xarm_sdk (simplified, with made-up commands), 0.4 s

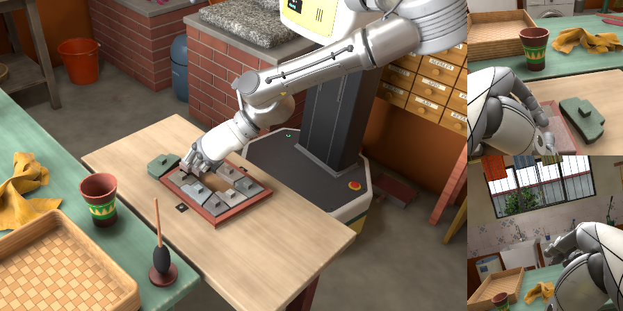R 512 -102 1009, 42 75 -51, 89 -23 39, 104, tips 9 -10 133, 25 112 135, 7 113 135, -11 113 131. L 647 219 732, 11 -53 -84, -98 -22 1, 2, tips 18 -38 122, 19 -64 124, 7 -49 68, -11 -46 60. Camera 1040 878 1365, -47 -62 -63, -81 58 4
right.set_servo_cartesian([512.1, -101.5, 1009.4, 143.2, -50.0, 105.3])
right.set_gripper_position(850)
right.move_thumb(8.8, -10.0, 133.1)
right.move_index(24.9, 112.2, 134.9)
right.move_middle(6.5, 112.7, 135.3)
right.move_ring(-11.4, 113.1, 131.3)
left.set_servo_cartesian([646.9, 218.8, 731.7, 179.3, -33.0, -76.8])
left.set_gripper_position(13)
left.move_thumb(17.7, -38.4, 122.0)
left.move_index(18.6, -63.8, 123.5)
left.move_middle(7.2, -48.7, 67.5)
left.move_ring(-10.7, -46.2, 59.9)

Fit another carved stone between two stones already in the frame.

right.set_servo_cartesian([512.0, -101.2, 1009.4, 143.1, -50.0, 105.4])
left.set_servo_cartesian([646.0, 219.9, 723.5, 179.4, -34.3, -76.8])
left.set_gripper_position(0)
left.move_thumb(18.7, -51.4, 116.1)
left.move_index(20.7, -51.2, 116.4)
left.move_middle(7.2, -49.0, 67.6)
left.move_ring(-10.7, -46.1, 60.2)
